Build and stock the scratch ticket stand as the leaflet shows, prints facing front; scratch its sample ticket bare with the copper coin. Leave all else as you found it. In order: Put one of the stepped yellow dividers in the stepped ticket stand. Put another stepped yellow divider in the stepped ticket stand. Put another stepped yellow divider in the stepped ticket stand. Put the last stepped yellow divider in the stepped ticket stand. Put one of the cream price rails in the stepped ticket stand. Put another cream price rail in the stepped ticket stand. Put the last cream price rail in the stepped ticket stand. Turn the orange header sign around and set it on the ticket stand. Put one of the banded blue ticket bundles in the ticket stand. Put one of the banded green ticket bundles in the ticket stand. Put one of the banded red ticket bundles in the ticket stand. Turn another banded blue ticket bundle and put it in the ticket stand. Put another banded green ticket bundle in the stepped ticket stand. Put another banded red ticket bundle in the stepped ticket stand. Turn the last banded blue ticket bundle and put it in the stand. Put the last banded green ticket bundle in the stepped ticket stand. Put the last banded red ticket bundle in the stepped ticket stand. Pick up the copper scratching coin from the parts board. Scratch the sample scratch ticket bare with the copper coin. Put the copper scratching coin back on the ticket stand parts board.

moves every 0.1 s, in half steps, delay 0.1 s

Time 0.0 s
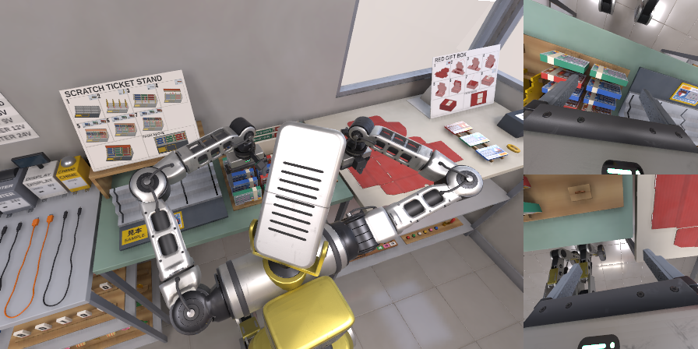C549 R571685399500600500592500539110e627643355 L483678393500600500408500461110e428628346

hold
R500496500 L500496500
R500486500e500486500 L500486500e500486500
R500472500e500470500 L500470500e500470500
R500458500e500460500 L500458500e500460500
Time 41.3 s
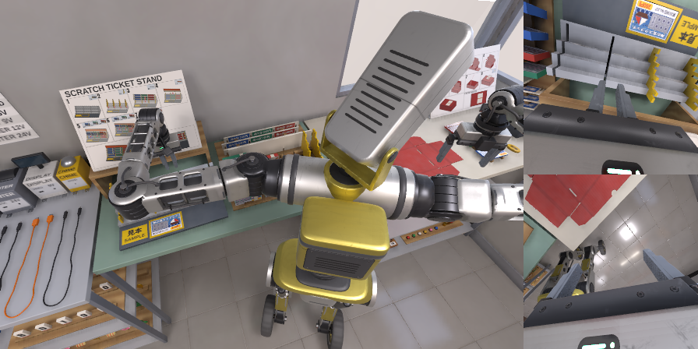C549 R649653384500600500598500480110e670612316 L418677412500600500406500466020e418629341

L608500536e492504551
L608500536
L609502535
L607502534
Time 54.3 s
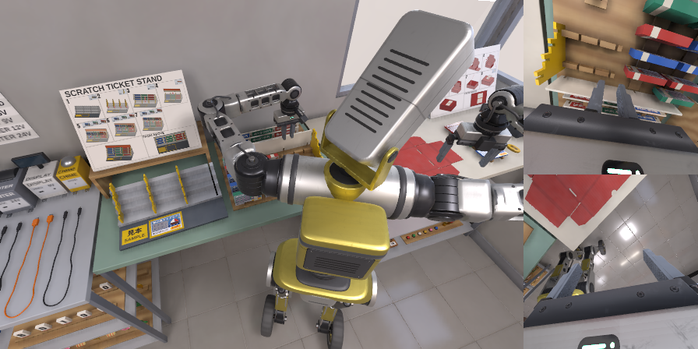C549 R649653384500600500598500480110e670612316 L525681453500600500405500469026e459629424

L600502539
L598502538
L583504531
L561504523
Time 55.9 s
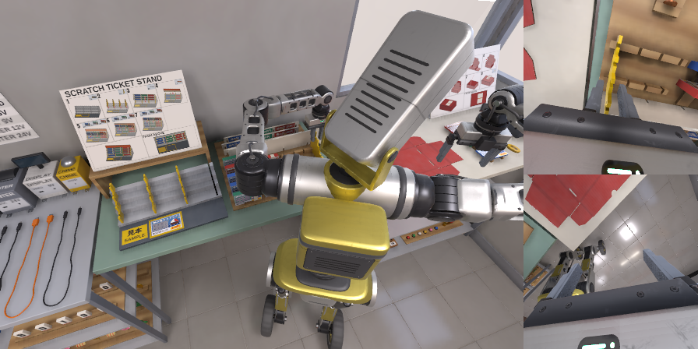C549 R649653384500600500598500480110e670611316 L555697464500600500405500470026e492636431

L500506500
hold
L500498500502500501474
hold
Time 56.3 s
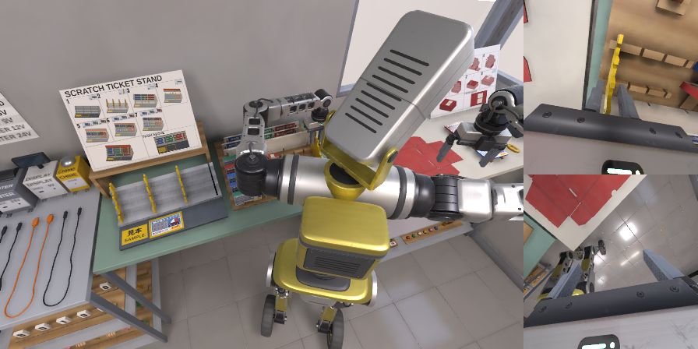C549 R649653384500600500598500480110e670611316 L555700464500600500405500470012e492637431

hold
hold
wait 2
L500464500
L492428498
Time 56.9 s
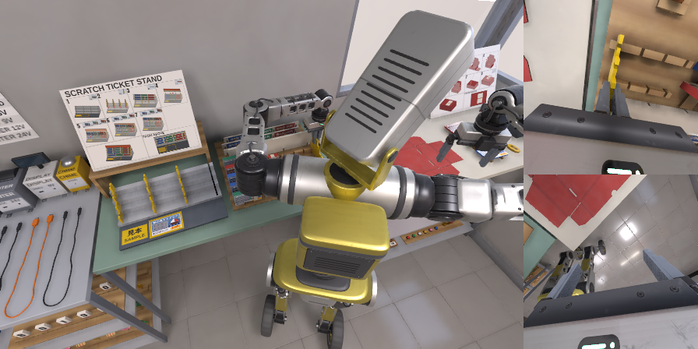C549 R649653384500600500598500480110e670611316 L555700464500600501405500470006e492637431

L464420486498500499500
L434436474
L410460467
L399478463e398484476
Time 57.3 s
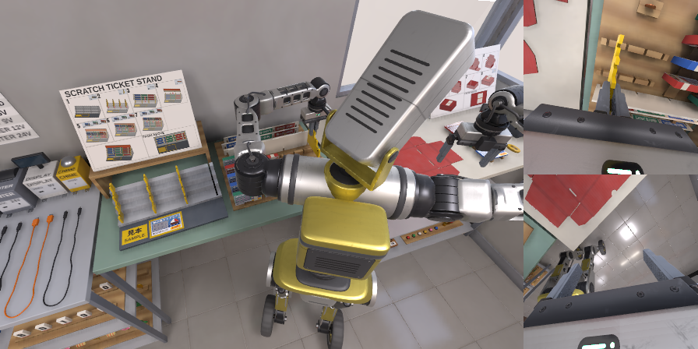C549 R649653384500600500598500480110e670611316 L548685462501600501405501470006e482631430

L396488461497498501500
L397488459
L397490459
L396490461497500501500
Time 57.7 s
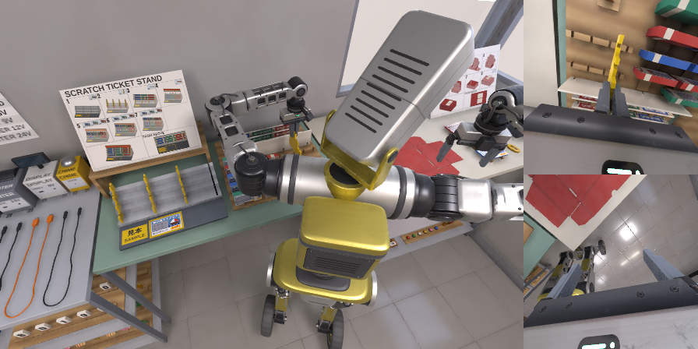C549 R649653384500600500598500480110e670611316 L526681454501600500405501469006e460629424

L396490461496500500500
L395488458
L395488458497498501500
L396488461
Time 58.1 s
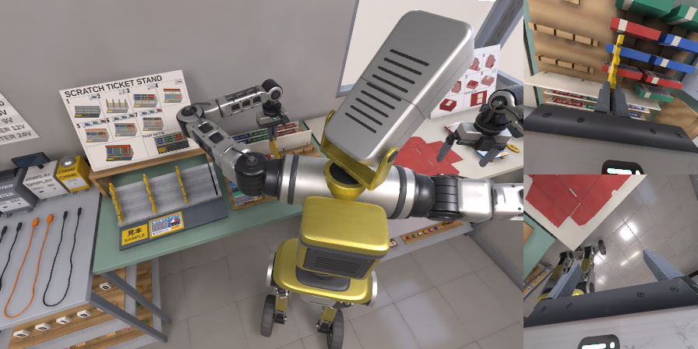C549 R649653384500600500598500480110e670611316 L503678445501600499405501469006e440629411

L397488462
L398490460497500501500
L396488461
L396488461497498501500
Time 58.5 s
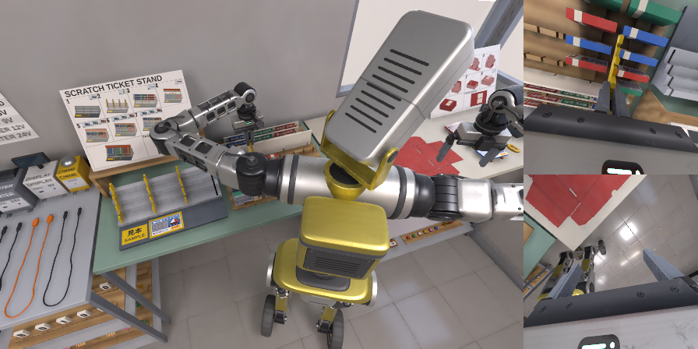C549 R649653384500600500598500480110e670611316 L481676437501600498405500468006e425629391

L397488462
L397488462
L400488461498498499500e482506414
L410492465e489510427
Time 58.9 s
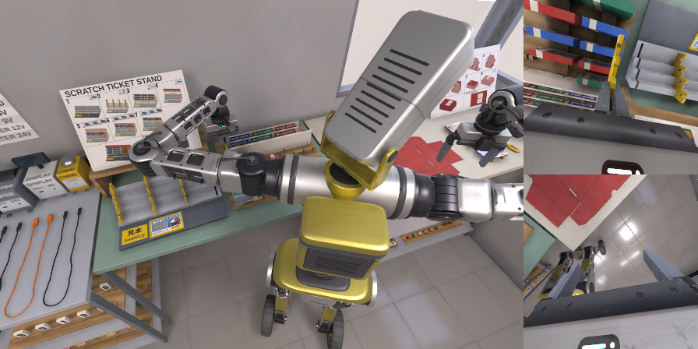C549 R649653384500600500598500480110e670611316 L458673428501600497405500468006e418629370

L432504475e495506449
L456514484499500502500e497502468
L481512494e499500486
Le498500496
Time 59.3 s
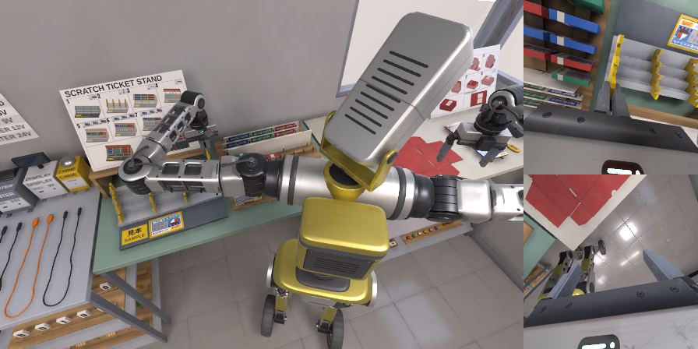C549 R649653384500600500598500480110e670612316 L442674422502600496406500467006e417630357

L500500500
hold
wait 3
L500506500
L500510500
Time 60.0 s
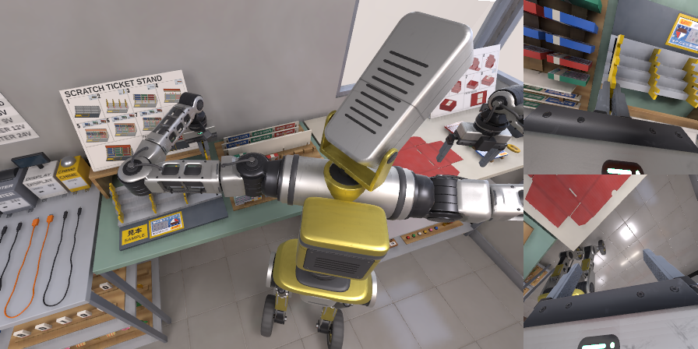C549 R649653384500600500598500480110e670612316 L442674422502600496406500467006e417630357

L500512500
L502510501
L500508500
L500508500
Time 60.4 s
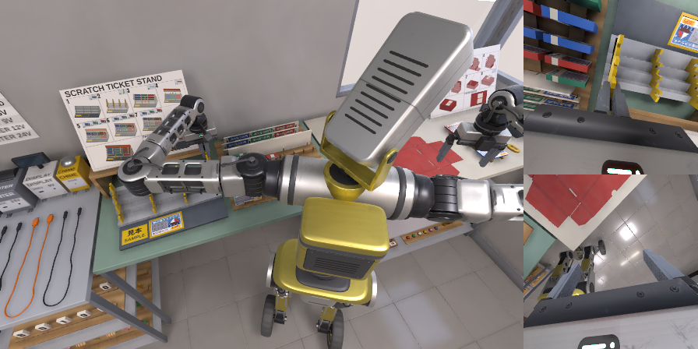C549 R649653384500600500598500480110e670612316 L442677422502600496406500467006e417630357

hold
hold
hold
L501530498
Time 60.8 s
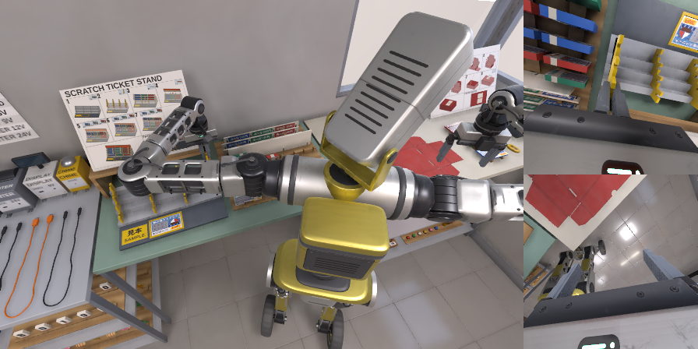C549 R649653384500600500598500480110e670612316 L442678422501600496406500467006e417630357

L501562498
L500574500
L500570500
L500550500502500501500
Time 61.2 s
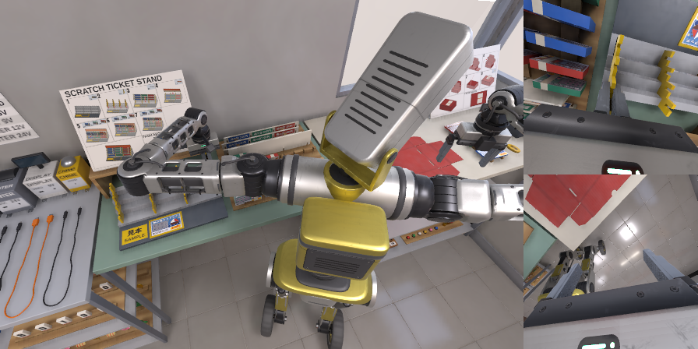C549 R649653384500600500598500480110e670612316 L443690422502600496406500467006e417629357

L500526500
L498510503
L499504506
Re501500498 L499502502503500502500e500508496
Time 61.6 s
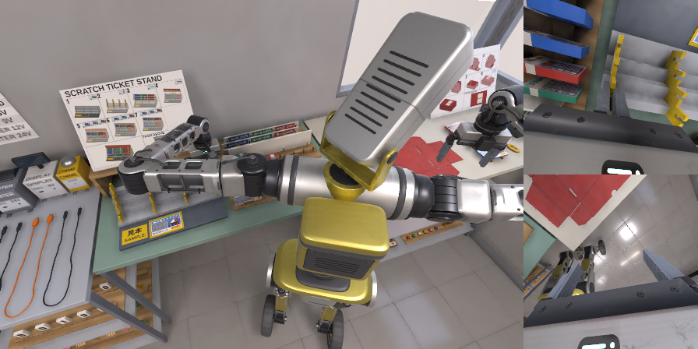C549 R649653384500600500598500480110e670612316 L442696422501600496406500467006e417629358

L501502498510500503500
L501504498
L501508498
L500510500
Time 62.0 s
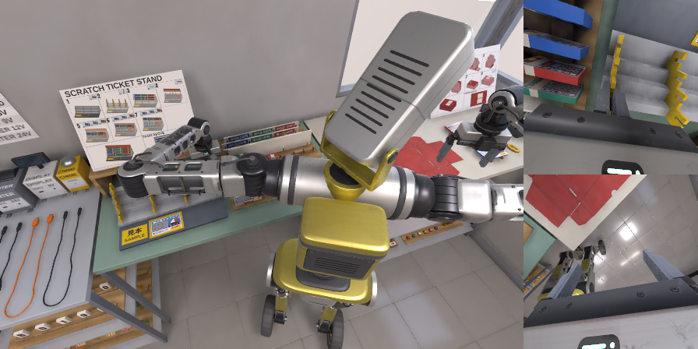C549 R649653384500600500598500480110e670612316 L443697422500600500406500467006e417630356

L500510500
L500506500
hold
L500502500
hold
L500502500500500500514
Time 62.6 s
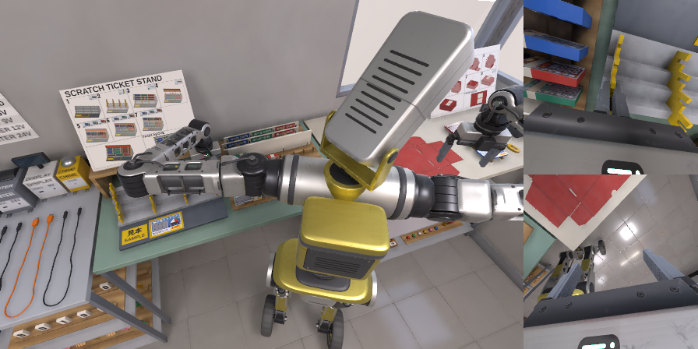C549 R649653384500600500598500480110e670612316 L443698422500600500406500467006e417630356

hold
L498496499
L500464500
L502432501
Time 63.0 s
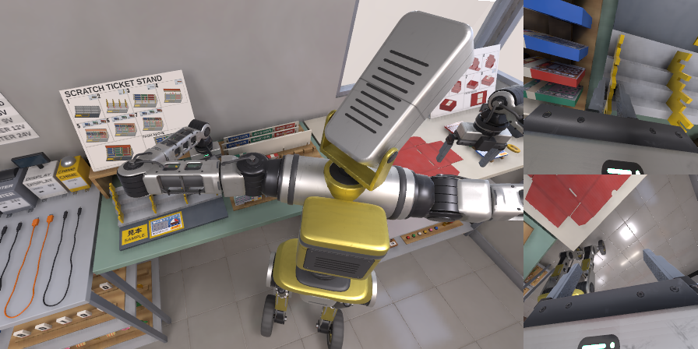C549 R649653384500600500598500480110e670612316 L443698422500600500406500467020e417630356

L504414505
L511414513500506500500
L530450536500528500500
L550490558500548500500
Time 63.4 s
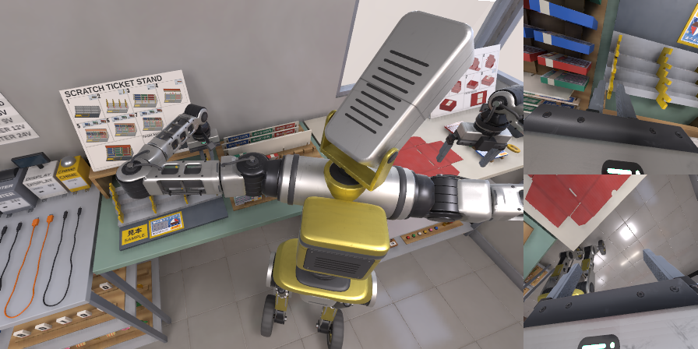C549 R649653384500600500598500480110e670612316 L444681423500600501405500468020e417629356

L560516569499558502500
L562524572499560502500
L564526573500560500500
L566524574500558500500
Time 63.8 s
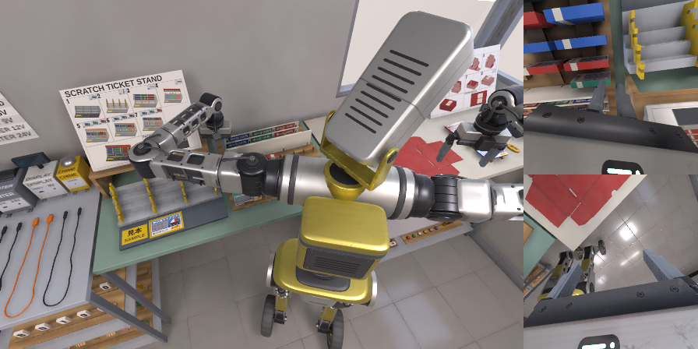C549 R649653384500600500598500480110e670612316 L456682437499600500400499508020e419629375

L565524572500558500500e536502590
L565524572500560500500e543500587
L564524573501560498500e548502581
L563524575501558498500
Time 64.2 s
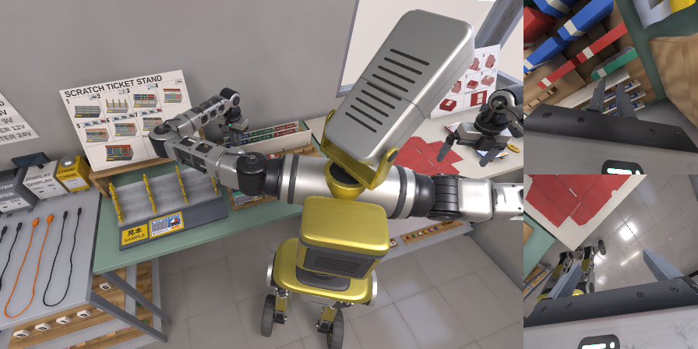C549 R649653384500600500598500480110e670611316 L470688453500600500414500551020e427630395

L564524573502558501500
L564524573502558501500
L562524570500560500500
L556528564500556500500
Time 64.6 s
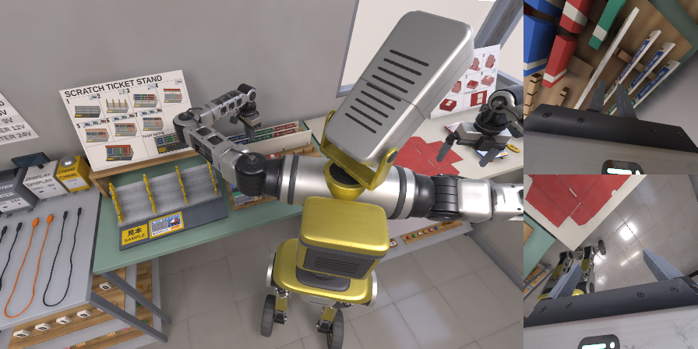C549 R649653384500600500598500480110e670611316 L486694471500600500448500586020e445633415

L539538545503536499500
L519546523503516499500
L505532507
hold
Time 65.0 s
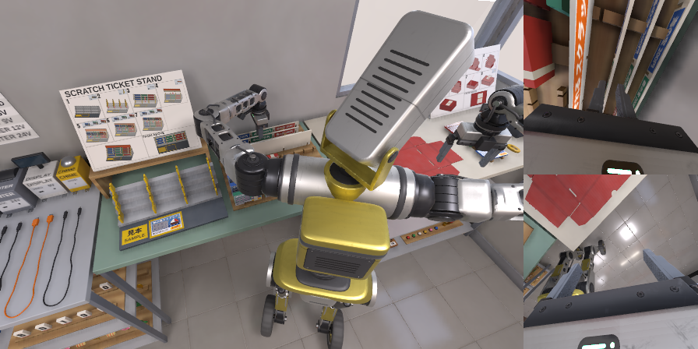C549 R649653384500600500598500480110e670611316 L493702479500600500470500595020e453637420

hold
L500500500500500500500
L499500502
hold
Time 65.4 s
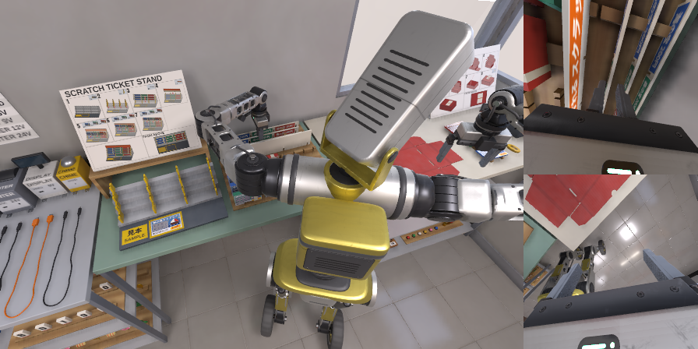C549 R649653384500600500598500480110e670611316 L493703479500600500470500595020e453637420

hold
hold
L501526498e503504502
L501550498e506514501
L500554500e505518499
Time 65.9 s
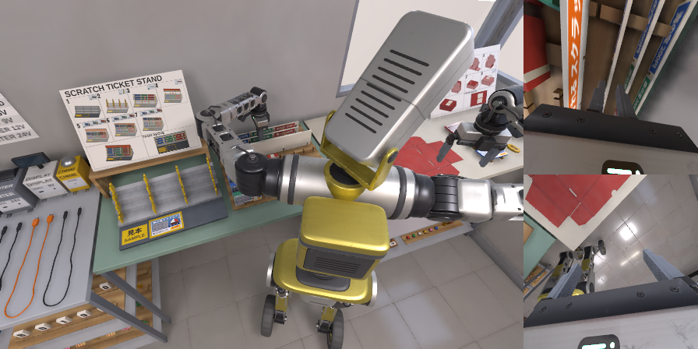C549 R649653384500600500598500480110e670611316 L493704479500600500470500595020e453637420

L498542499
L501522498
L500508500
hold
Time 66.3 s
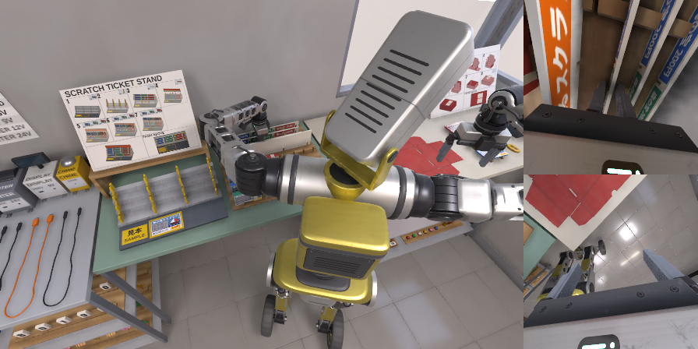C549 R649653384500600500598500480110e670611316 L493713479500600500470500595020e454641420

L500500500500500500480
hold
hold
hold
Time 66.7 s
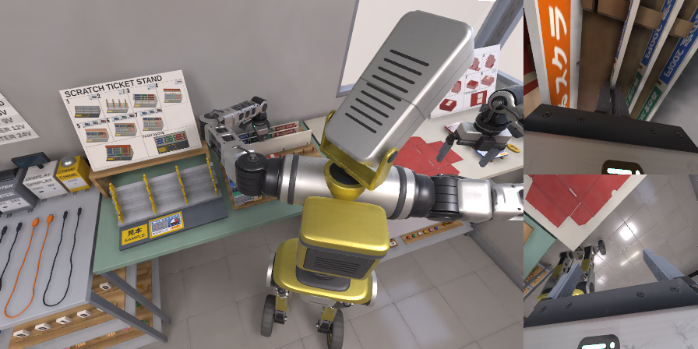C549 R649653384500600500598500480110e670611316 L493714479500600500470500595006e454641420

hold
hold
L500462500
L501424498
L503400490
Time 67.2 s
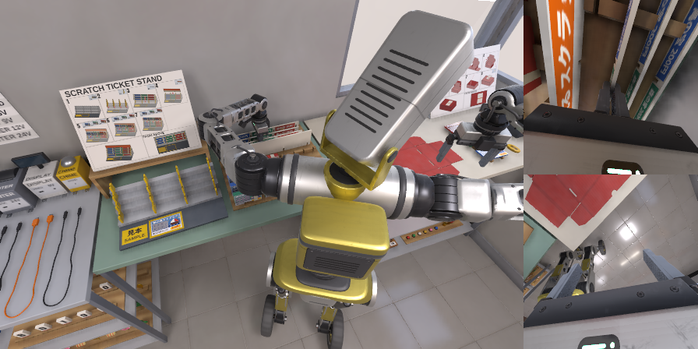C549 R649653384500600500598500480110e670611316 L493708479500600500470500595006e454640420

L503402474
L508428442e459466474
L511460412e451476465
L514482395
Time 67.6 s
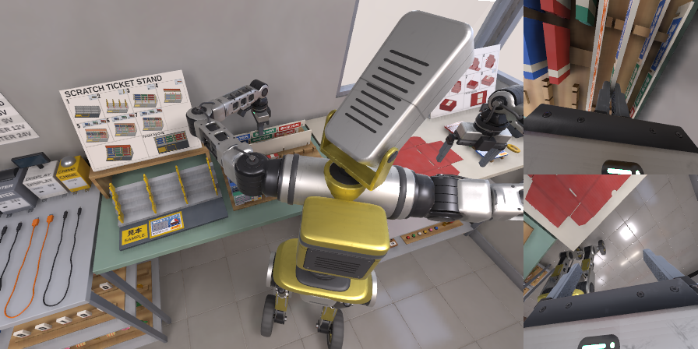C549 R649653384500600500598500480110e670612316 L494691470500600501470499595006e448632417

L515494389
L516502387
L513502388498500499500
L509502388
